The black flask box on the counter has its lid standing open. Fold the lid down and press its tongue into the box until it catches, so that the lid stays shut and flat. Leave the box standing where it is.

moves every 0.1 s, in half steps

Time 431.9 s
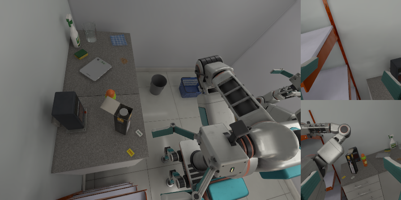C559 R696611361400507493494509599144e759690376 L519583259406529484498543590144e579594348

L500500500500500500460
L494510515504496499460
L489526538508488500460
L480544567513480499460
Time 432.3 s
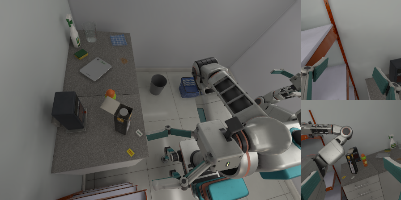C559 R696611361400507493494509599144e759690376 L518586263406530481494540591104e578599351

L470560591517474498460
L467568603521470497460
L467572605523468497460e471710518
L468572606525468498460e478690497
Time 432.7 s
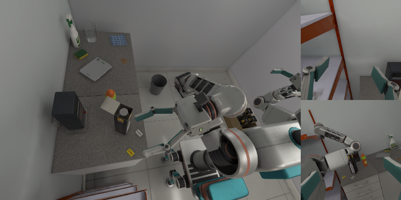C559 R696611361400507494494509599144e759690376 L512597280412534468477529593099e572633358

L466574607525468498500e486668482
L466574609526468496460
L468574609526468496460
L468574609526470496460
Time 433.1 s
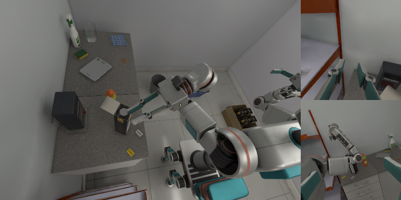C559 R696611361400507494494509599144e759690376 L506610299420541456459516590020e570661354

L468572609523470497467
L468572609523470497500
L468574608525468498500e506532491
L468574608525468498500e503512497
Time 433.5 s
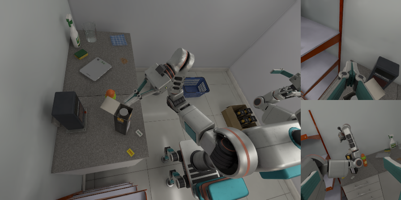C559 R696611361400507494494509599144e759690376 L500623318430549448442504581000e572671352

L468572608525468498500e502500500
L468572609525470498500e511480513
L469572610525470498500e518468521
L469572610525470498500e522452528
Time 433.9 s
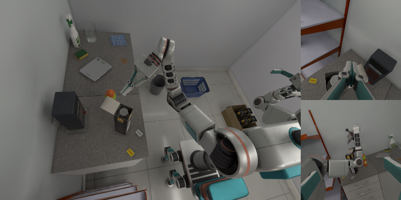C559 R696611361400507494494509599144e759690376 L495636338442557442427494568000e573670353

L469572610525470498500e520438529
L468572609525470498500e512424528
L470570608525470498500e499416520
L473562596523474497500e487418511
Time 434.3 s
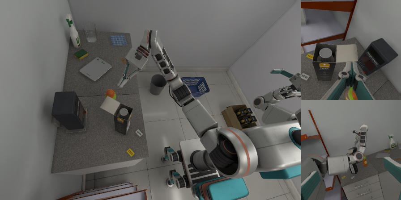C559 R696611361400507494494509599144e759690376 L489649356455566440415487551000e575657357

L479550579519480498500e475432502
L485532552513488499500e476456496
Le486480497
hold
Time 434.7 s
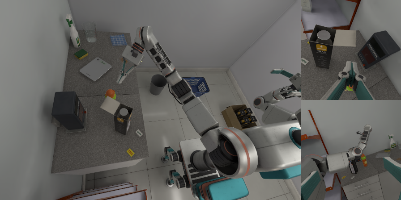C559 R696611361400507494494509599144e759690376 L487654365460570441411485543000e572648357

hold
hold
hold
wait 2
Le515490506
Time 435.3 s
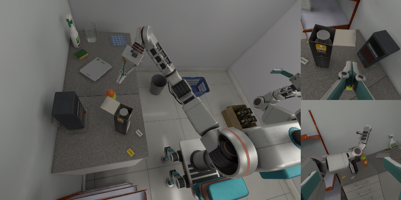C559 R696611361400507493494509599144e759690376 L487654365459571442411485543000e572648357

Le526476512
Le537460517
Le535456517
Le534454514
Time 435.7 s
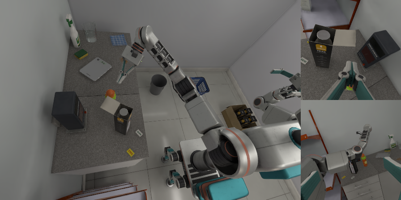C559 R696611361400507493494509599144e759690376 L487654365460571442411485543000e577642360

Le530452511
Le529448509
L500500502e528448505
Le524446502
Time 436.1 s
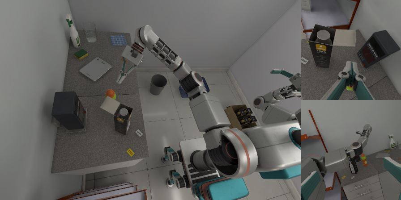C559 R696611361400507493494509599144e759690376 L487654365460571442411485543000e582634361

Le521446499
Le517444496
Le514442493
Le506442491
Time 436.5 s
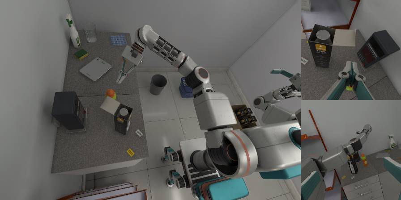C559 R696611361400507493494509599144e759690376 L487654365459571442411485543000e585624361

Le503442488
Le499442485
Le496442483
Le494444480
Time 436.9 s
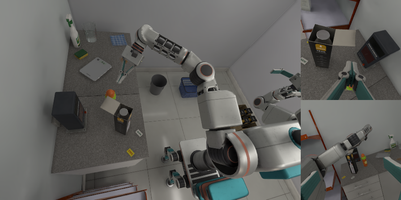C559 R696611361400507493494509599144e759690376 L487654365459570442411485543000e585614359

Le491446477
Le487450476
Le484452473
Le478452470
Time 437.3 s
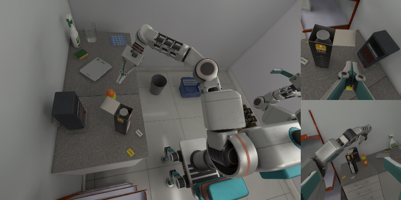C559 R696611361400507493494509599144e759690376 L487654365459570442411485544000e582605355

Le476456470
Le473460469
L499504498e472466471
L491516486e477474476
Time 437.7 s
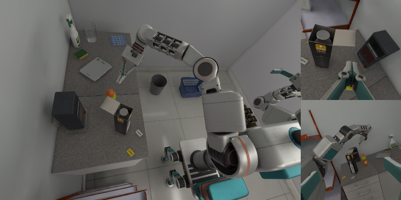C559 R696611361400507493494509599144e759690376 L487654365459570442411485544000e578598350

L480532473
L471550456
L465562448
L461566441
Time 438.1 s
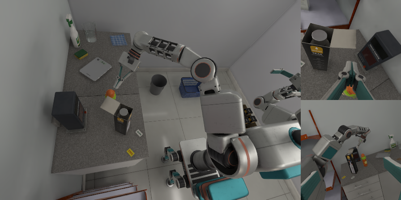C559 R696611361400507493494509599144e759690376 L482662359459570442411485543000e575596348

L461566441502500500500e474502488
L461562441e473500485
L466556445
L472542454
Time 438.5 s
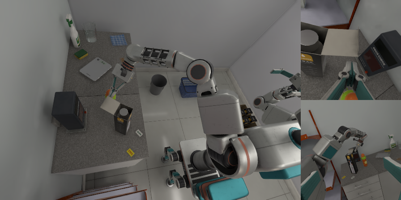C559 R696611361400507493494509599144e759690376 L475673348459571442411485543000e570597346

L482524465
L493498478
L503474488
L511456497
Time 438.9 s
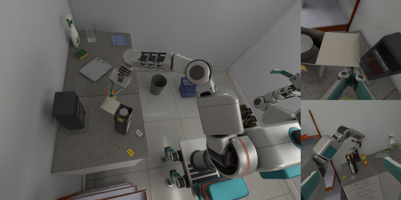C559 R696611361400507493494509599144e759690376 L473674343459571442411484543000e569596344

L518448500e519468490
L527442500e528462488
L536440496e536456486
L548440487e546444480
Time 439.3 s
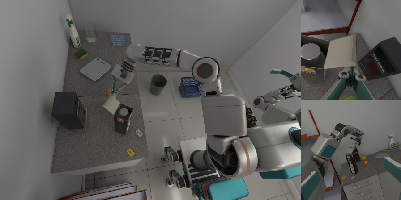C559 R696611361400507493494509599144e759690376 L477665343459571443411484544000e574589343

L562444474e546428464
L571460460e541420448
L574480450e536424443
L569504445e529438447
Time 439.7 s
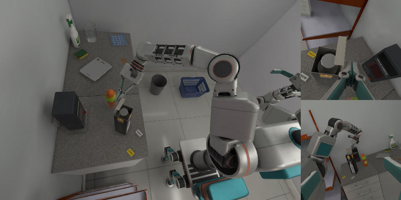C559 R696611361400507493494509599144e759690376 L489657337459571443412484544000e582576335

L564522448e526456461
L551532459e522474478
L538536472e514490493
L522536487e503502505
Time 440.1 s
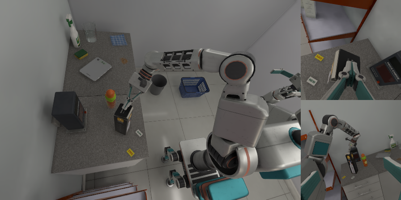C559 R696611361400507493494509599144e759690376 L499661330459571443412484544000e586570330

L509538496e496510509
L504536501e490514514
L501536502e488514514
L500528502
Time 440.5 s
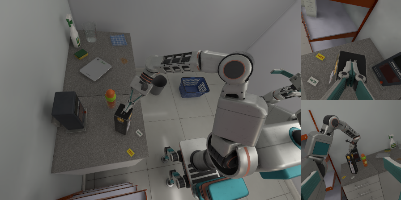C559 R697611361400507493494509599144e759690376 L500666329458570442412484544000e586571331

hold
hold
L500520500
L500504500
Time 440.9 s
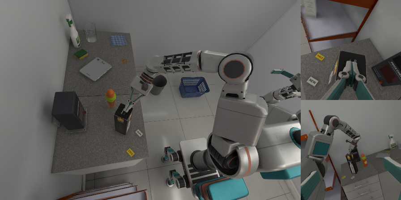C559 R697611361400507493494509599144e759690376 L500666329458570442412483544000e586572332

L501480502501500496540
L506448510501500496540e512478476
L512416517500500498540e517468465
L521402526502500500540e522468466
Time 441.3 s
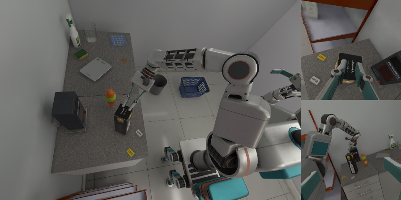C559 R696611361400507493494509599144e759690376 L501656331459571442411485544037e588569329

L523406532500500500540e521474472
L521426534500500500540e518484484
L520446529500498500540e514492493
L512468517500498500540
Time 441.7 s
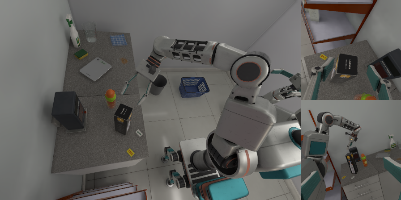C559 R696611361400507493494509599144e759690376 L505644337459571443411484543087e592565325

L506484508500498500540
L501498502498500500540
L498502500498500500524
hold
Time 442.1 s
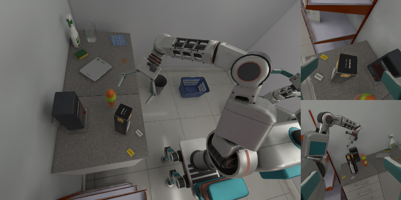C559 R696611361400507493494509599144e759690376 L505643337459571442411485543144e592565325

L500500500
hold
hold
hold
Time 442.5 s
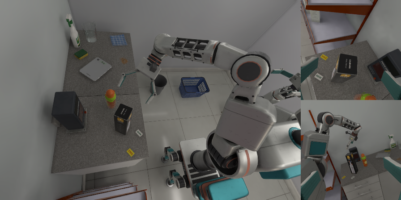C559 R696611361400507493494509599144e759690376 L505643337460571442411485543144e592565325

hold
hold
hold
hold
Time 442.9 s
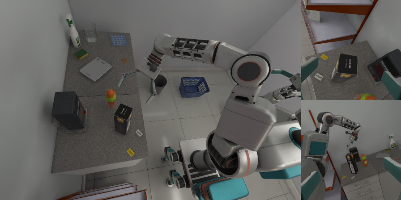C559 R696611361400507493494509599144e759690376 L506643337460571442411485543144e592565325

done
